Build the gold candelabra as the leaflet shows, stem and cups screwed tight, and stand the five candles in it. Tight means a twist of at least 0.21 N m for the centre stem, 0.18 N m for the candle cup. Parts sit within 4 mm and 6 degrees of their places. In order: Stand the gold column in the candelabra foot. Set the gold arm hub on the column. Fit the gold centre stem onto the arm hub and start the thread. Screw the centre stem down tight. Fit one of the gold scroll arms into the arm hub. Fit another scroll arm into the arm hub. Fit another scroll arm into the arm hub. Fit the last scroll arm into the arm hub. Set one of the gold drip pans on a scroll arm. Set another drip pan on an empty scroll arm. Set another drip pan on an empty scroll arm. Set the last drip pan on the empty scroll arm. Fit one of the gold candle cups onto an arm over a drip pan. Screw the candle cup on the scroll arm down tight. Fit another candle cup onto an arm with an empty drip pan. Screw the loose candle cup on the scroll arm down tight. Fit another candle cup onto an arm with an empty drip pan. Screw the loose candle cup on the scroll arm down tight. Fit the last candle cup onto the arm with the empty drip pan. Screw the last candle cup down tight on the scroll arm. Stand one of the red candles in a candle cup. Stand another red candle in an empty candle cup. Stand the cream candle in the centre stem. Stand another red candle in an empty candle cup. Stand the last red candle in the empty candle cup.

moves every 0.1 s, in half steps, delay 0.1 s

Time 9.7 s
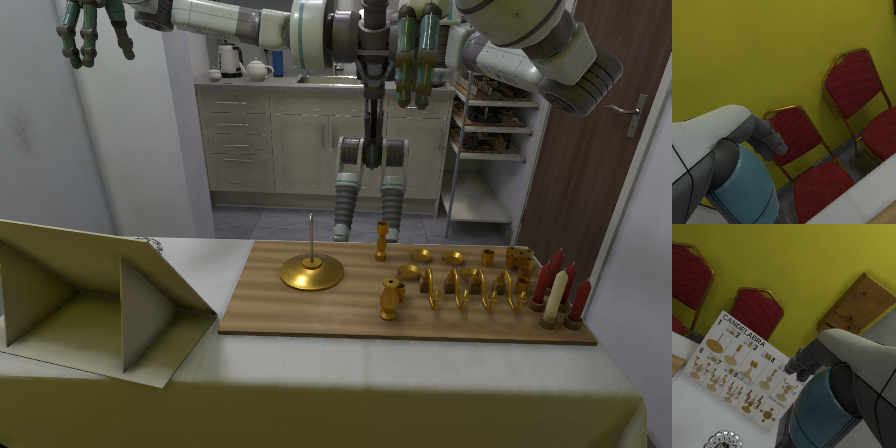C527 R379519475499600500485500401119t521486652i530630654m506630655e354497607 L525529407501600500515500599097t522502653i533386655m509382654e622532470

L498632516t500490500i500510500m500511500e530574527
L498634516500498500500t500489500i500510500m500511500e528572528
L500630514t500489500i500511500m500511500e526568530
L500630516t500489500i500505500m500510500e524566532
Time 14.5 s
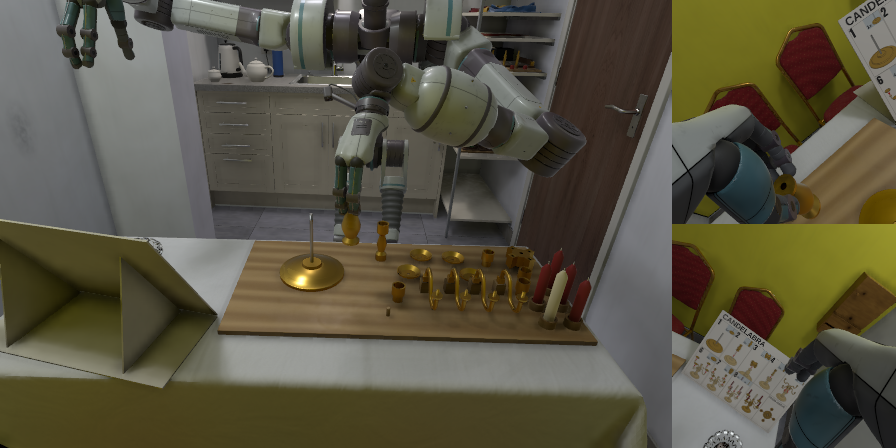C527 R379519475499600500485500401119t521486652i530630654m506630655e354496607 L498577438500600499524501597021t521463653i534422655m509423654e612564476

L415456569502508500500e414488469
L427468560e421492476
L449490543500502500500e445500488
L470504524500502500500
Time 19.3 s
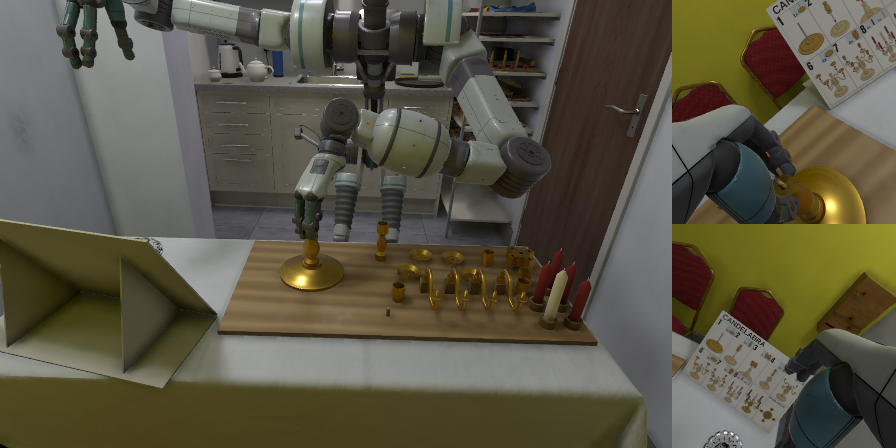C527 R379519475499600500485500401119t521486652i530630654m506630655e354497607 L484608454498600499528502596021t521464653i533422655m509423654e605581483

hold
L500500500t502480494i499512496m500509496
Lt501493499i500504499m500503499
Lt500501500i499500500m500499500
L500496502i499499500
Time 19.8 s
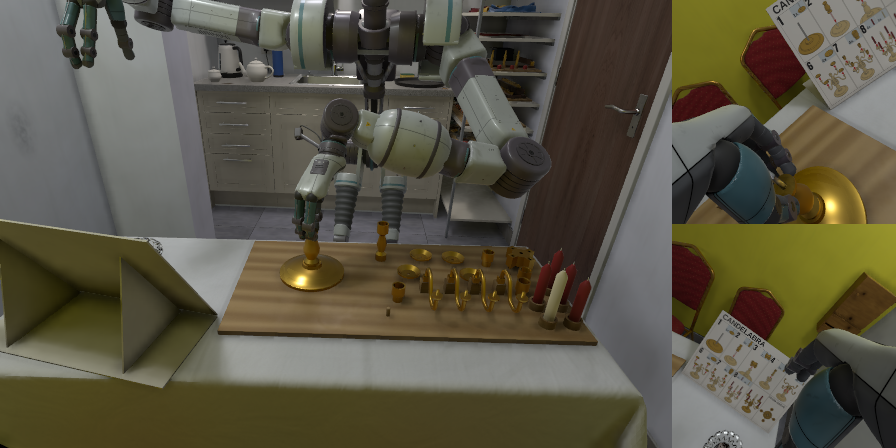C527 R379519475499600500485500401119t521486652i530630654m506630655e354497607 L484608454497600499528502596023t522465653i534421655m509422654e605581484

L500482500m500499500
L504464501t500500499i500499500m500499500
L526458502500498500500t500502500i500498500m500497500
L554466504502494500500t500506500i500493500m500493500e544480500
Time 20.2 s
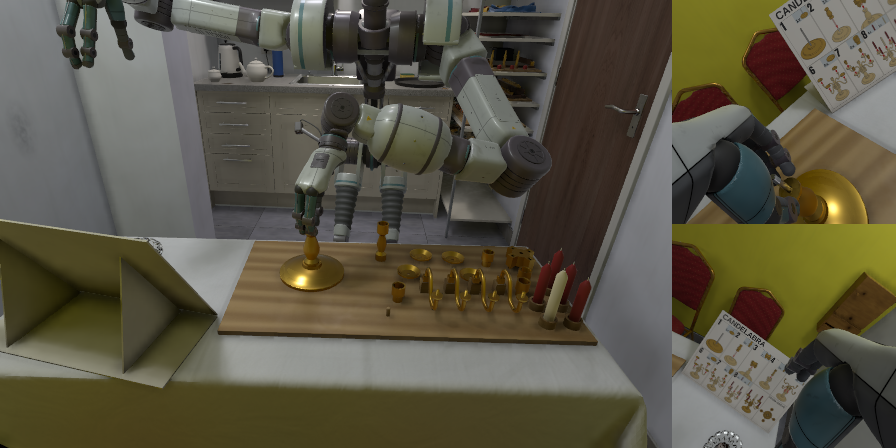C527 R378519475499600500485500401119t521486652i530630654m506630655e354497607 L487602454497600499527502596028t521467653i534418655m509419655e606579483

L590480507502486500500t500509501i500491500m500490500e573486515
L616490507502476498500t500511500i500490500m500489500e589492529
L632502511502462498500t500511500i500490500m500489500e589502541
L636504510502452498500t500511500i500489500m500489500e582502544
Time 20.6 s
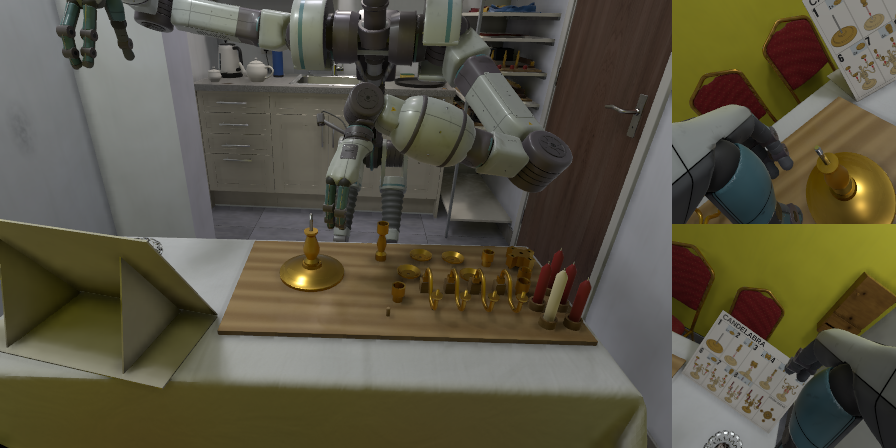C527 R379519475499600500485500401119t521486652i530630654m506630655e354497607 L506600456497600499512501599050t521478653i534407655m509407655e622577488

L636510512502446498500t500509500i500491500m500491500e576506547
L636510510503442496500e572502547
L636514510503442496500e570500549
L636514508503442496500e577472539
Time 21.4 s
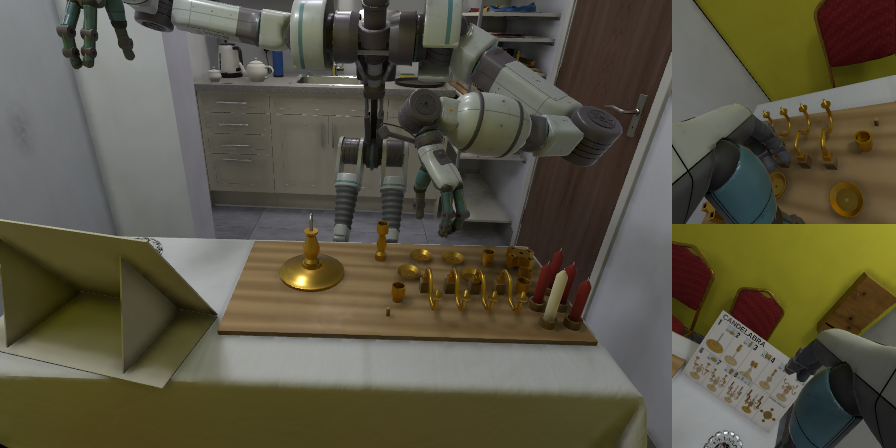C527 R379519475499600500485500401119t521486652i530630654m506630655e354497607 L560605460498600499439499579068t521486653i534398655m509398655e657560503

L638520510503442496500e573426543
L638522510503444496500e567442554
L636526510503446496500e565460564
L632530509502452498500e561464569
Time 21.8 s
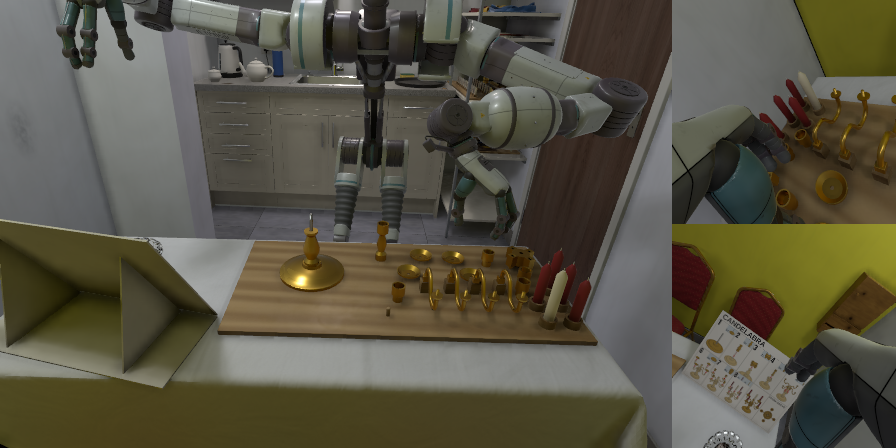C527 R379519475500600500485500401119t521486652i530630654m506630655e354497607 L591610463499600500412499547068t521486653i534398655m509398655e671548514

L620536509502464498500e553468568
L602538509500478498500e545468563
L568538506500488498500
L538534503
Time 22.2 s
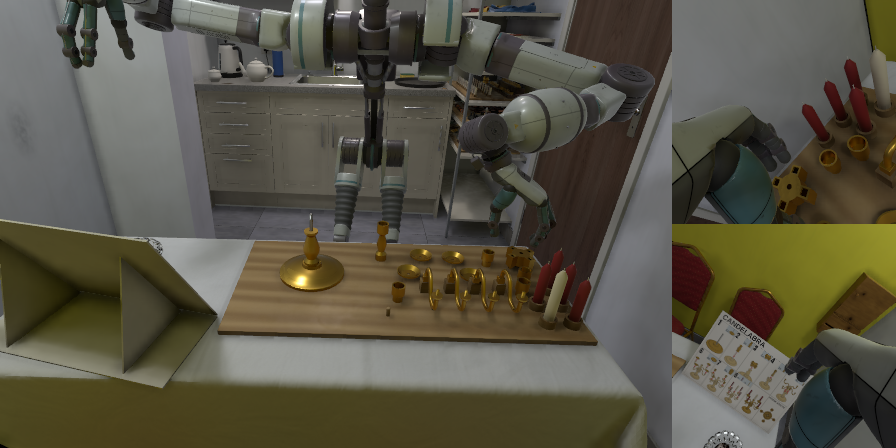C527 R379519475499600500485500401119t521486652i530630654m506630655e354497607 L609617464499600500406499533068t521486653i534398655m509398655e681542526

L512520500
hold
hold
hold
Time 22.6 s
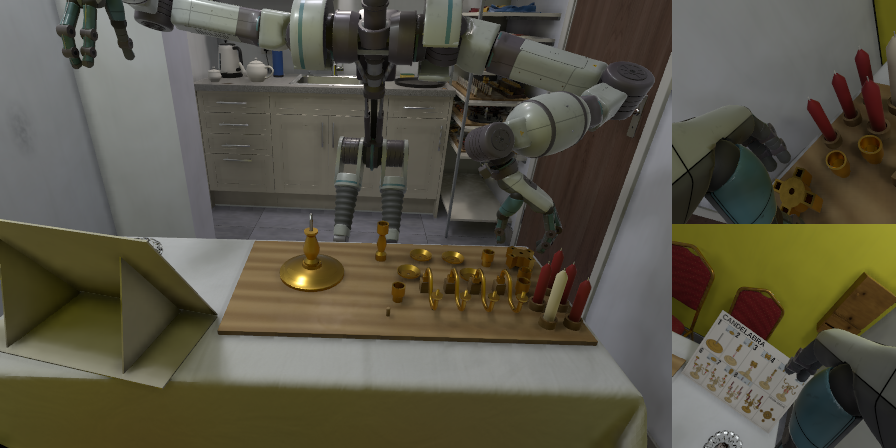C527 R379519475499600500485500401119t521486652i530630654m506630655e354497607 L609619464500600500406500533068t521486653i534398655m509398655e681542527

L506514501t500496500i500501500m500502500
L510528501500502500500t500493500i500504500m500505500
L512540502m500505500
L510540499t500496500i500505500m500505500
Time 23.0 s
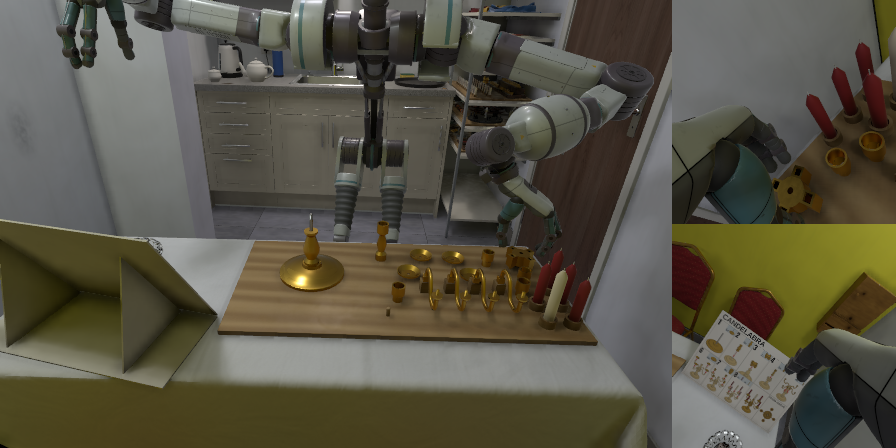C527 R379519475499600500485500401119t521486652i530630654m506630655e354497607 L611623464500600500406500534059t521481653i534401655m509402655e681543528

L506532499t500497500i500505500m500505500
L504522501t500497500i500506500m500505500
L500510500t500497500i500506500m500505500
Lt500496500i500507500m500501500
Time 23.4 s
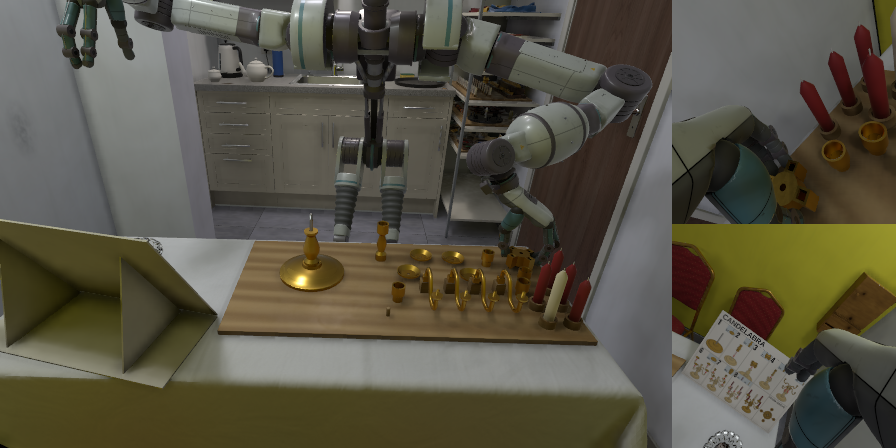C527 R379519475499600500485500401119t521486652i530630654m506630655e354497607 L612628464500600500406500534048t521477653i534408655m509408655e681544528

Lt500496500i500503500m500499500
Lt500496500i500501499
Li500505499m500503499
Lt501487498i499511498m500509498
Lt502477494i499515497m500513496
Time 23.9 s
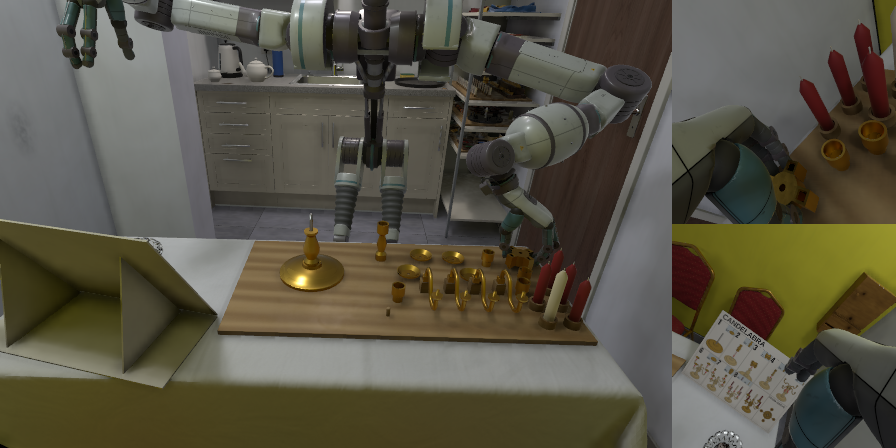C527 R379519475499600500485500401119t521486652i530630654m506630655e354497607 L612628464500600500406500534044t521475653i534411655m509408654e681544528

Lt502473493i499514497m499513496
Lt503472492i499515496m499514496
L500490500i499515497
L498474500
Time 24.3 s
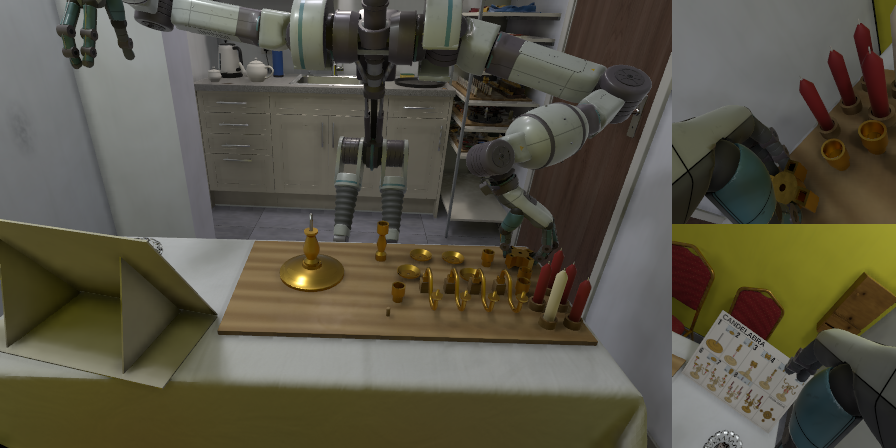C527 R379519475499600500485500401119t521486652i530630654m506630655e354497607 L612628464500600500406500534040t522473653i533414655m510410654e681544528

L486448498500502500500t502473493
L468426497e493486479
L454422497500502498500
L452438497500504498500
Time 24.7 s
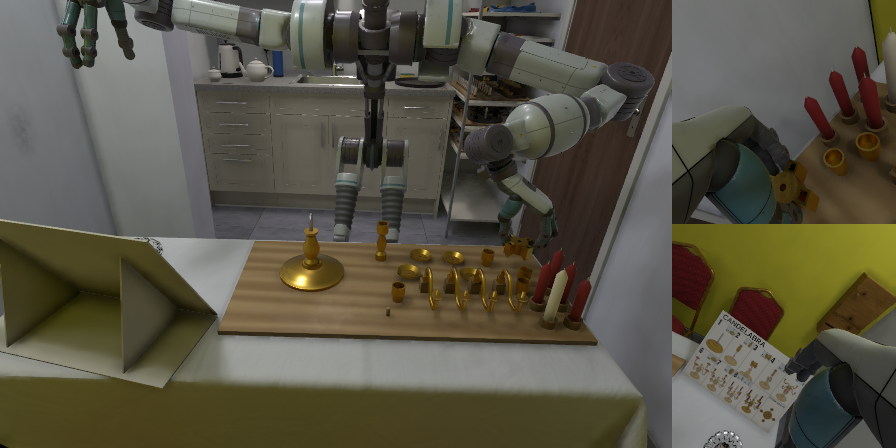C527 R379519475499600500485500401119t521486652i530630654m506630655e354497607 L607616464500600500406500535040t522473653i533414655m510410654e680542525

L454456495
L456464496502504500500
L456464496e478490458
L452464497500504500500e476464446
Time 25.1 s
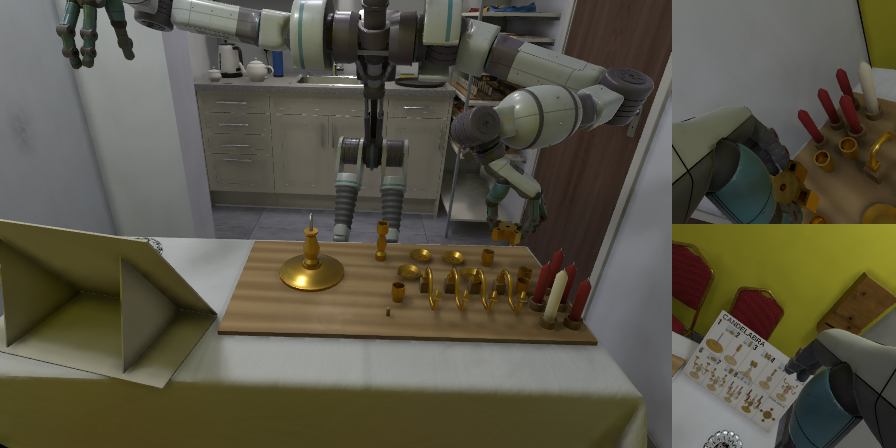C527 R379519475499600500485500401119t521486652i530630654m506630655e354497607 L597607463500600500407500538040t522473653i533414655m510410654e676544518

L446462494500506500500e471448437
L440466495500508500500e465450434
L438464495500506500500e461450434
L422460495502508500500e445444419
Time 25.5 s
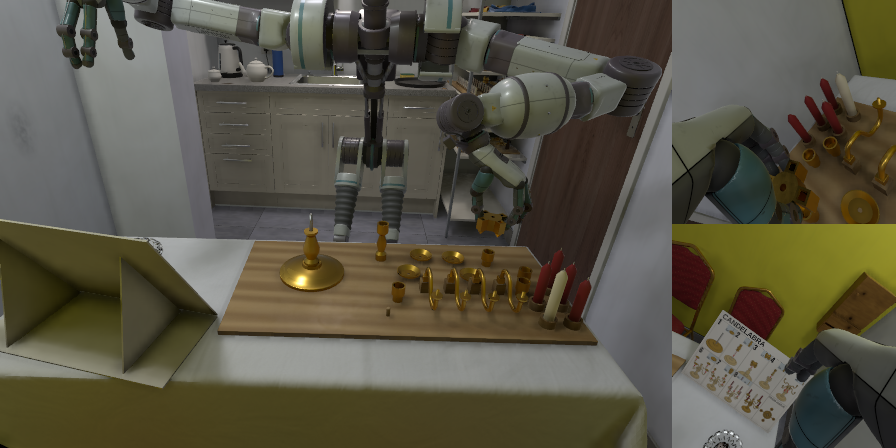C527 R379519475499600500485500401119t521486652i530630654m506630655e354496607 L586602462501600499409501541040t522473653i533414655m510410654e669534505

L402452492502510500500e425438406
L384450489502512500500e407438400
L376454490500512500500e395438402
L372460492502514500500e384426406
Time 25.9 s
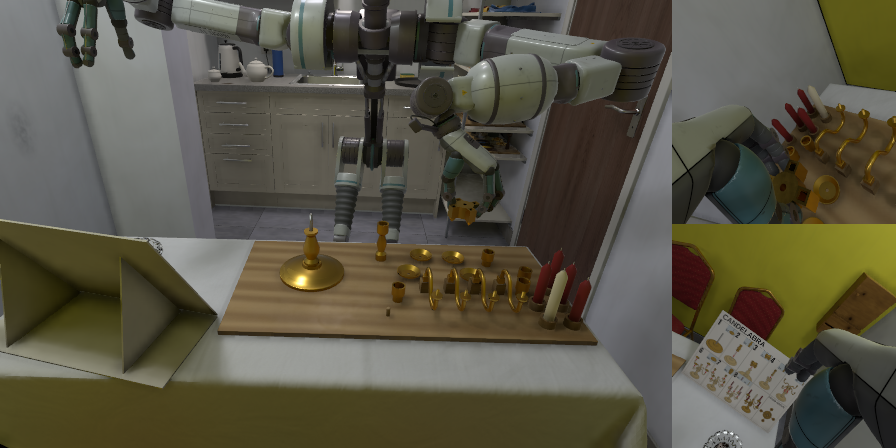C527 R379519475499600500485500401119t521486652i530630654m506630655e354496607 L565593460501600500412501548040t522473653i533414655m510410654e651522486

L372460490502514502500e373394415
L374464490502514502500e359368427
L374468490500512500500e355362441
L372470490500512500500e355396455
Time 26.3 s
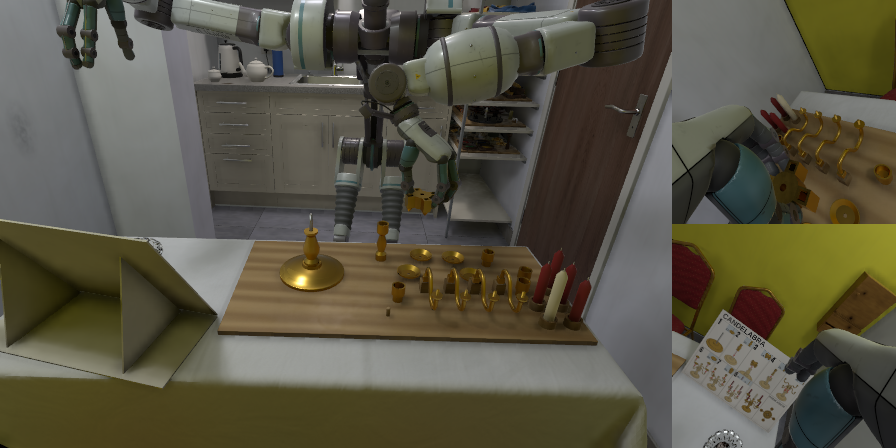C527 R379519475499600500485500401119t521486652i530630654m506630655e354496607 L537586458501600500418501557040t522473653i533414655m510410654e624499470

L372474492500512500500e357416467
L372482492502514502500e364446476
L372486490500514502500e376468480
L370492489500512502500e383496483
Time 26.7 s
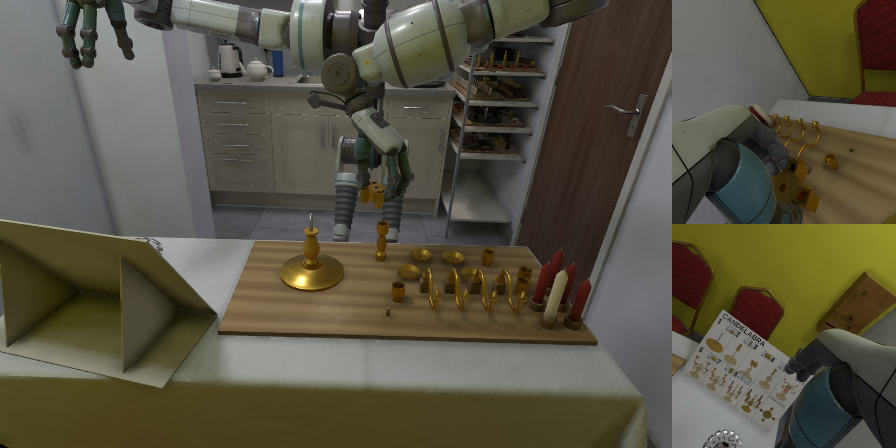C527 R379519475499600500485500401119t521486652i530630654m506630655e354496607 L511583456501600500423501564040t522473653i533414655m510410654e596487465

L372498490500510502500e385506485
Re498508500 L382506491500508502500e394518491
L396510493e408520495
L426516495e430520498
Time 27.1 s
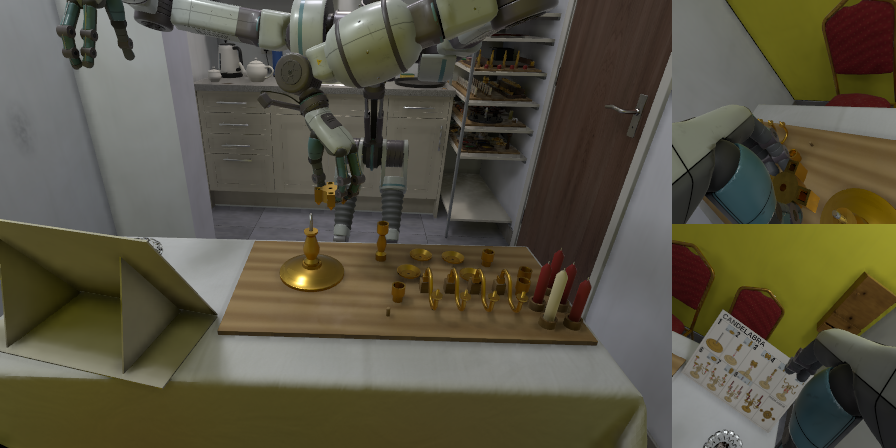C527 R379519475499600500485500401119t521486652i530630654m506630655e354496607 L488585454501600501426500567040t522473653i533414655m510410654e574489463

L456524498500502502500e456522498
L482514497e486514498
Le496506499
hold
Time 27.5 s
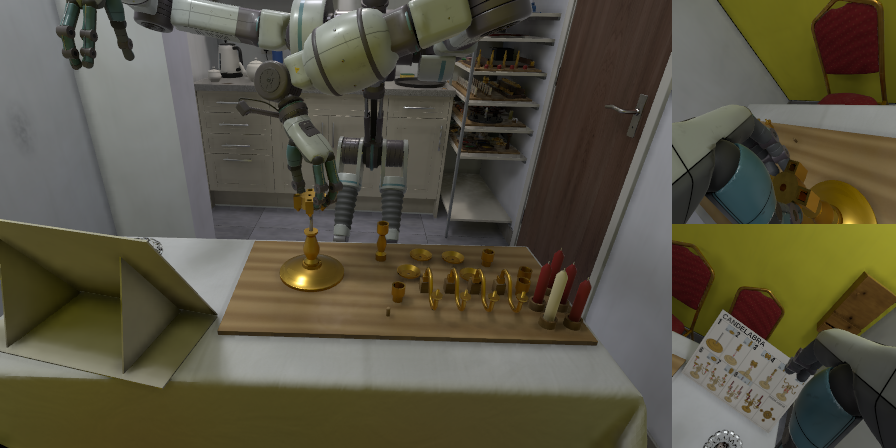C527 R379519475499600500485500401119t521486652i530630654m506630655e354497607 L484587454501600500426500568040t522473653i533414655m510410654e568492462

hold
hold
L500500500
L500502500500498502500
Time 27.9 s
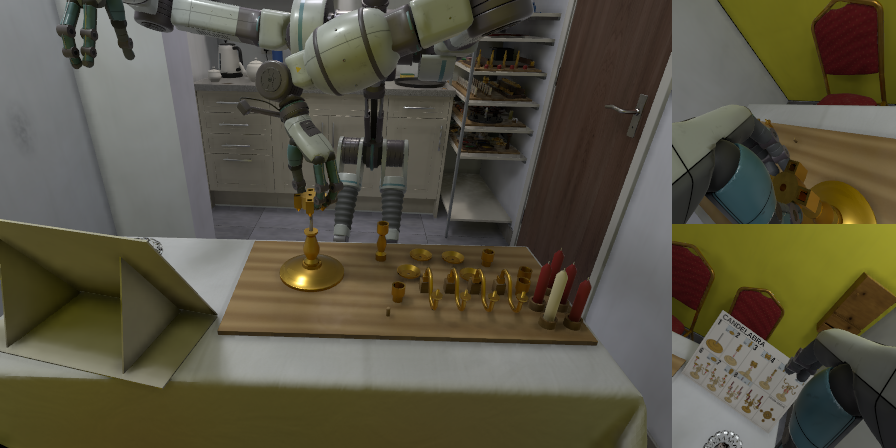C527 R379519475499600500485500401119t521486652i530630654m506630655e354497607 L484588454500600500426500568040t522473653i533414655m510410654e568492462

L500506500498498502500
L500506500
L500508500498498500500
L500506500
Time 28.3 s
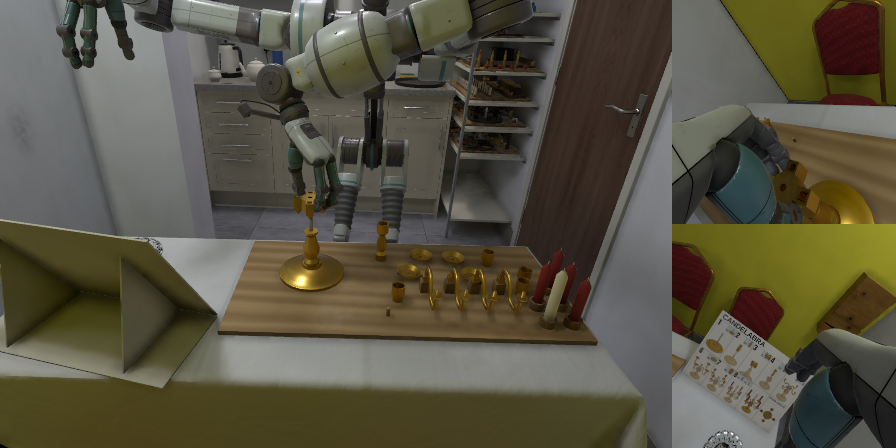C527 R379519475499600500485500401119t521486652i530630654m506630655e354497607 L484589454500600499426500567040t522473653i533414655m510410654e567493462

L500508500
L500506500
L500508500
L500508500
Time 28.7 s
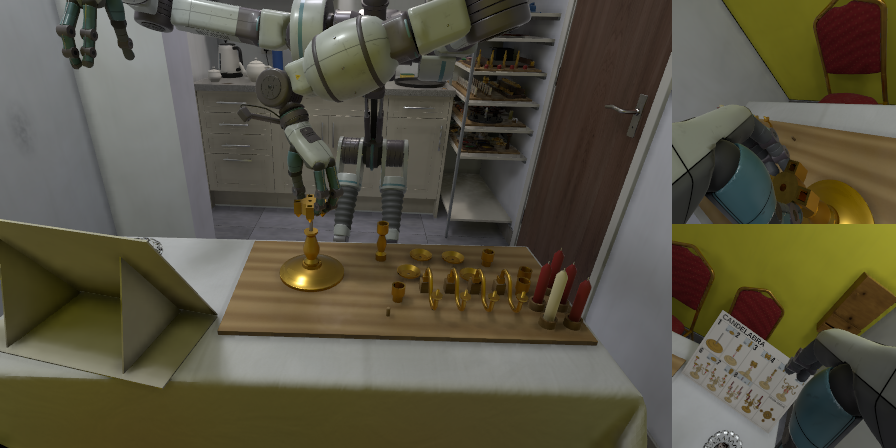C527 R379519475499600500485500401119t521486652i530630654m506630655e354497607 L484592454500600499425501566040t522473653i533414655m510410654e567495462

L500510502
L500508502
L500510502
L500510500
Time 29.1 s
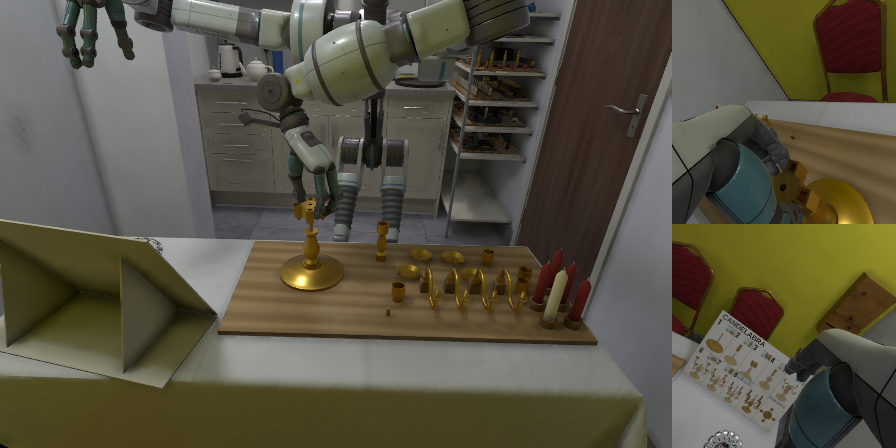C527 R379519475499600500485500401119t521486652i530630654m506630655e354497607 L484594454500600499425501566040t522473653i533414655m510410654e567496462

L500510500
L500510500
L500510502e498502500
L500510500e498502500
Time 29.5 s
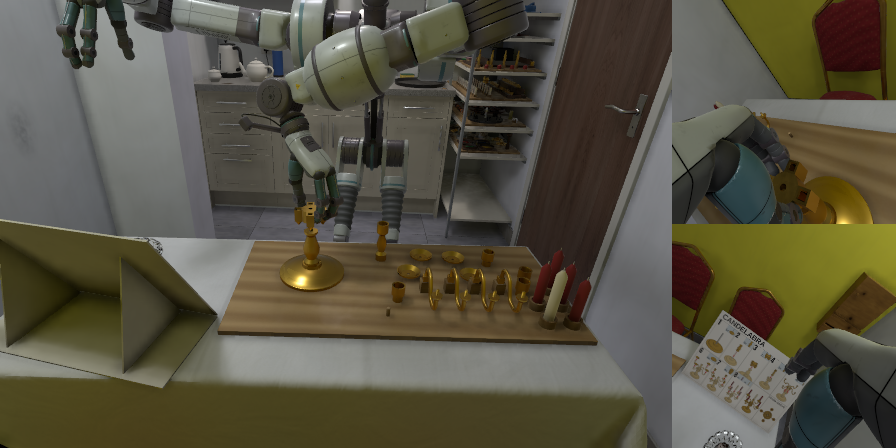C527 R379519475499600500485500401119t521486652i530630654m506630655e354497607 L484596454500600499425500566040t522473653i533414655m510410654e566498461

L500508500e498502500
L500510500e498504500
L500510502
L500510500
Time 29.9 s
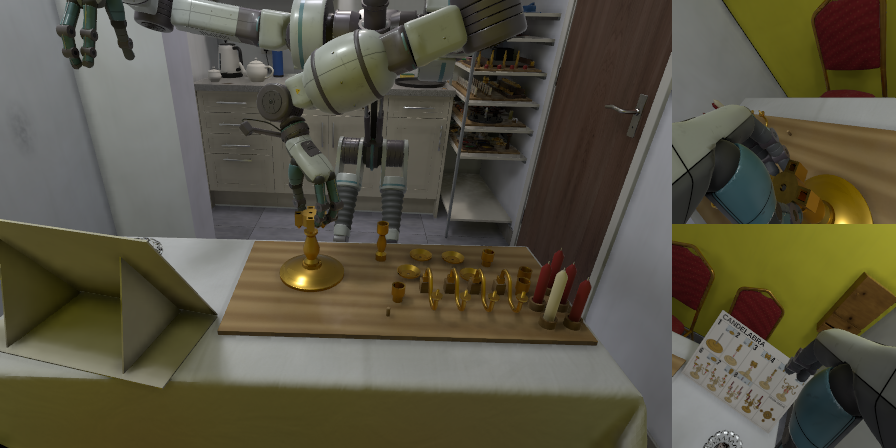C527 R379519475499600500485500401119t521486652i530630654m506630655e354497607 L484599454500600499425501566040t522473653i533414655m510410654e565499461

L500510502
L500510500
L500510502
L500510500
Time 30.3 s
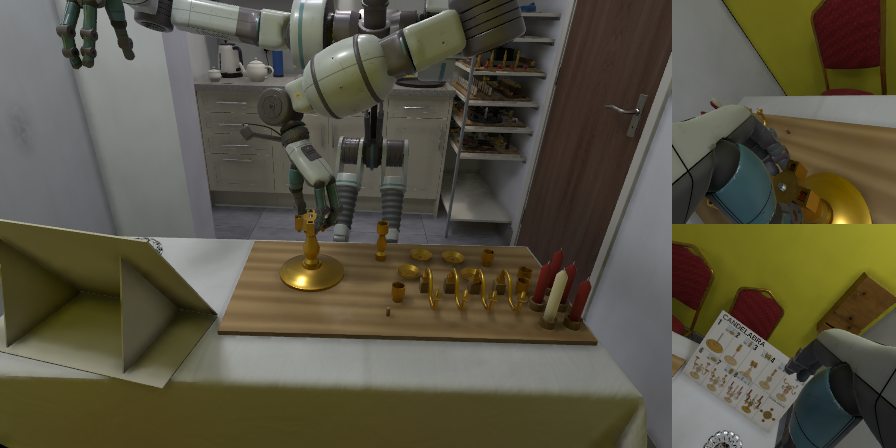C527 R379519475499600500485500401119t521486652i530630654m506630655e354497607 L484602454500600499425501566040t522473653i533414655m510410654e565501461

L500506500i500514496m498513496
hold
hold
hold
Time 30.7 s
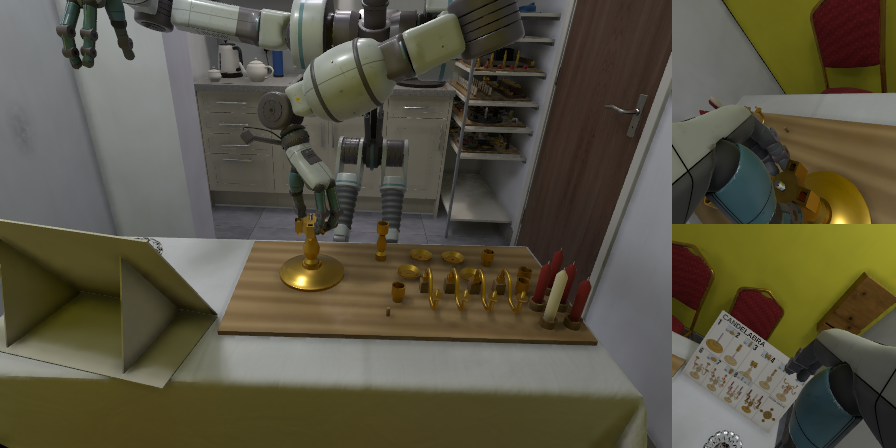C527 R379519475499600500485500401119t521486652i530630654m506630655e354497607 L484603454500600499425501566043t522474653i533413655m510409655e565502461

L500500502t501484497i500507498m499508498
Lt500499500i500501500m500501500
Lt500501500i500499500m500499500
L500496500
L500484500t500501500m500499500
L502468500i500499500
L508452503t500504500i500496500m500496500e518466503
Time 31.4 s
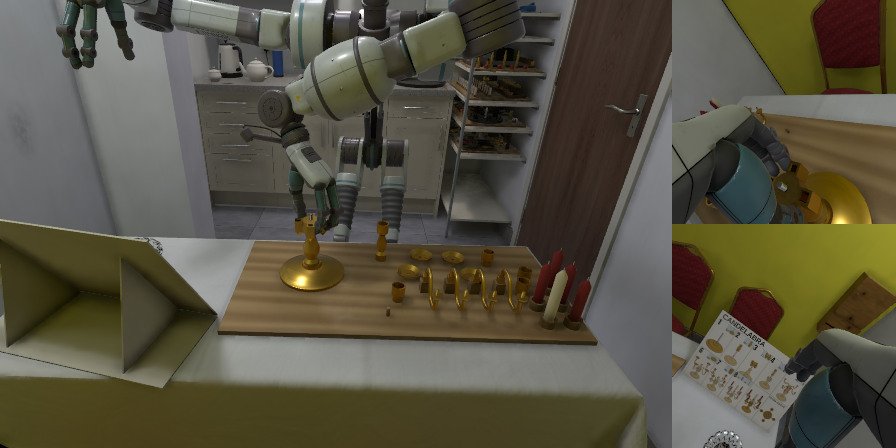C527 R379519475499600500485500401119t521486652i530630654m506630655e354497607 L484598454500600499425500566046t522476653i534411655m510407655e566500461

L521448509t500507500i500490500m499493500e526460504
L550458519500502500500t500505500i500492500m499495500e548466503
L579478530t500502500i500496500m499499500e570476502
L601498539502504500500m500502500e591482503
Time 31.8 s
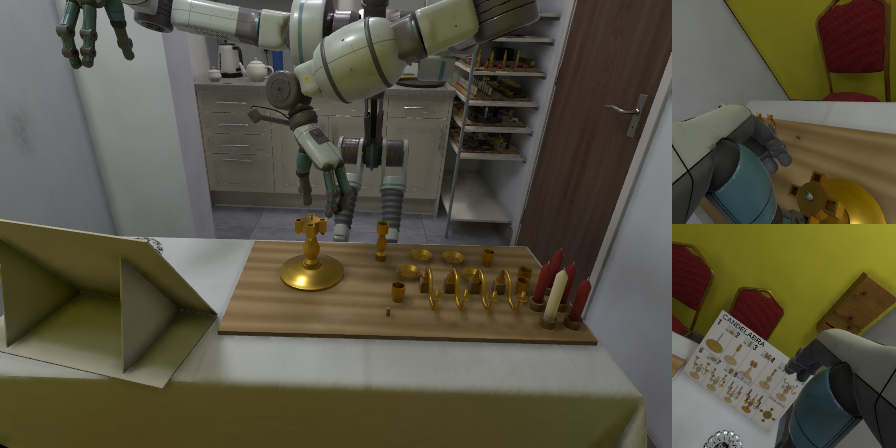C527 R378519475500600500485500401119t521486652i530630654m506630655e354498607 L493592458499600498426501567058t522481653i534403655m509402655e575493462

L611510542502504500500
L613520545502504498500
L607526542502504498500e592504509
L594534536502504498500e573510511
